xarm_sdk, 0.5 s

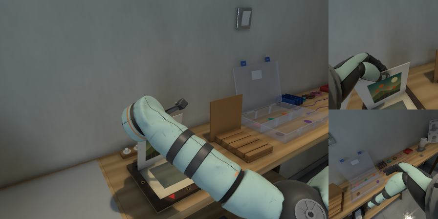R 375 -84 347, 23 78 -57, 88 -42 -22, 81, tips 13 -10 103, 18 89 104, 3 90 105. L 415 694 159, 49 -47 -74, -85 -44 -28, 0, tips 13 -36 104, 17 -46 105, 3 -45 105. Base. Camera -120 747 413, 92 -11 -37, -13 -99 -5
right.set_servo_cartesian([375.4, -83.5, 346.8, -159.3, -52.1, 47.8])
right.set_gripper_position(850)
right.move_thumb(12.6, -10.3, 103.3)
right.move_index(17.8, 89.0, 104.3)
right.move_middle(3.4, 89.6, 105.3)
left.set_servo_cartesian([414.7, 694.1, 158.6, -159.2, -38.0, -75.6])
left.set_gripper_position(0)
left.move_thumb(12.8, -35.9, 104.3)
left.move_index(17.3, -45.7, 104.9)
left.move_middle(3.3, -45.2, 104.9)
base.move(0.0, 0.0, 0.0)

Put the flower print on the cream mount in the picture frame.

right.set_servo_cartesian([375.1, -83.6, 346.8, -159.3, -52.0, 47.8])
left.set_servo_cartesian([394.8, 688.5, 149.2, -149.4, -35.8, -86.5])
left.move_thumb(13.2, -35.7, 104.7)
left.move_index(17.6, -45.8, 105.2)
left.move_middle(3.1, -44.8, 104.9)
